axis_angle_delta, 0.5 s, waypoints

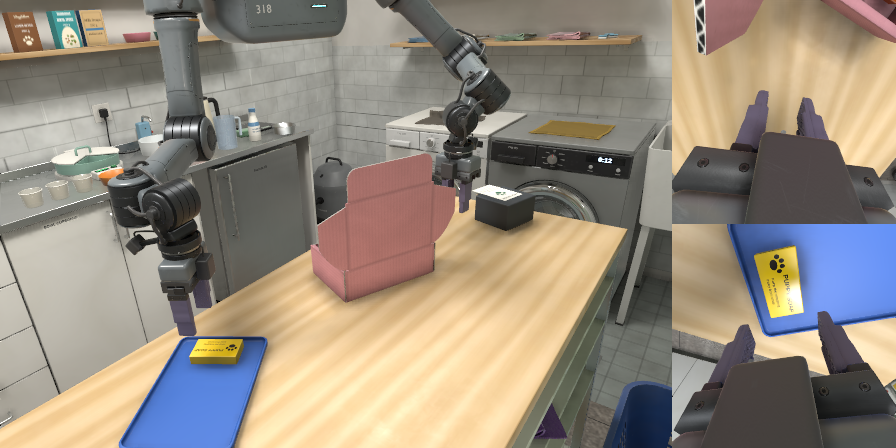R 383 -384 93, 0 0 -100, 82 -57 0, 72. L 337 266 125, 0 0 -100, -97 -24 0, 35. Base. Camera 1127 -501 559, -80 44 -40, 50 86 -6

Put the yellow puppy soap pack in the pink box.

right position: 2.0 2.5 -5.9; rotation: -0.92 0.18 0.35 0.3; gripper: 6.9
left position: 0.0 0.0 0.0
base: 0.0 0.0 0.0
